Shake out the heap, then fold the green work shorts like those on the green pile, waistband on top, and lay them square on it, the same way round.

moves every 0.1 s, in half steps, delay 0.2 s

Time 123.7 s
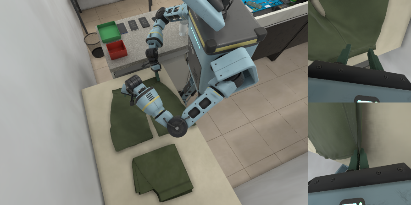C561 R502759441522582447469558576004e512688540 L457719378475595519404472511047e525686318

L549488468505474484500
L549490468507474484500
L549490468507474484500
L551490468505474486503
L547492472505476486500
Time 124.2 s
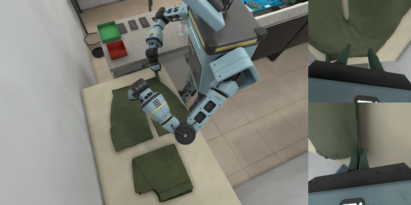C561 R502759441522582447469558576004e512688540 L471715369484597520402487484047e533687310

L541494476506480488500
L533498483506484490500
L524498487504488492500
hold
hold
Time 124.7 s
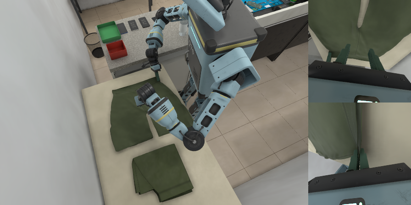C561 R502759441522582447469558576004e512688540 L482714362490597522407499464050e541686303

L500500500
hold
hold
R500500504500502500500 B500501502
R498500508500504500500 B499501505
R496500512 B498502508
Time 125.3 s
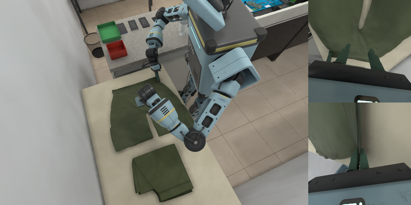C561 R502759441522582447470558576004e512688540 L483713362491597523407500463050e542686302

R497500518500504500500 B497503511
R497502522500506500500 B497504514
R497502524502508500500 B497505517
R497500528502508500500 B496505519
R495500530500508500500 B496505520
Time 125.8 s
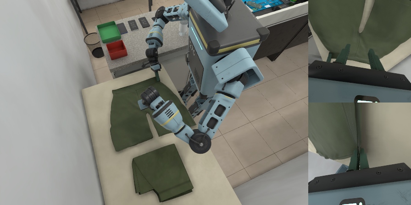C561 R502759442521582447470558576004e512686540 L487713357490597522409500459050e548686300

R495502534500508500500 B496506521
R495502534500508500500 B495506521
R495500532500508500500 B495506521
R495500530500508500500 B496505521
R495502530500508500500 B496505521
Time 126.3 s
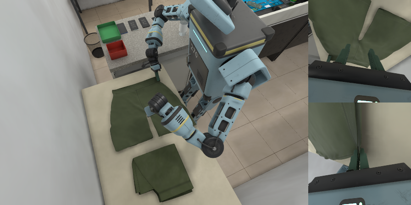C561 R502759442521582447470557576004e510682539 L495713348489597521412500453050e561686296

R495502528500508500500 B496505519
R495500524500508502500 B496505516
R497500520 B497504513
R497500516500504500500 B498503511
R496502512 B499502508
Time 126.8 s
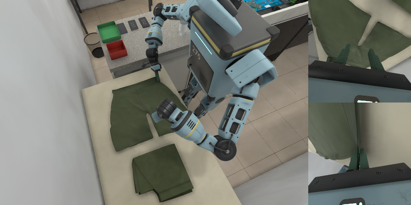C561 R502759442521582447470557576004e508678537 L504713340487597521416500446050e573686293

R498502506 B499501505
hold
hold
hold
hold
